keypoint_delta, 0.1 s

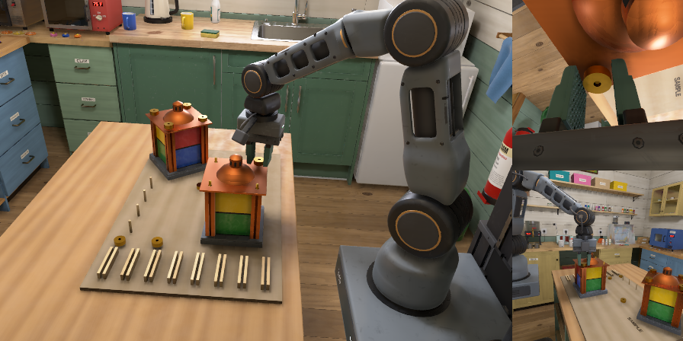R 30 471 839, 0 100 0, -96 0 26, 28. Base. Camera 649, 3 52 86, 100 -5 0

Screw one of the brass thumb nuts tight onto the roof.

R500502500500499524500499476 B500500500
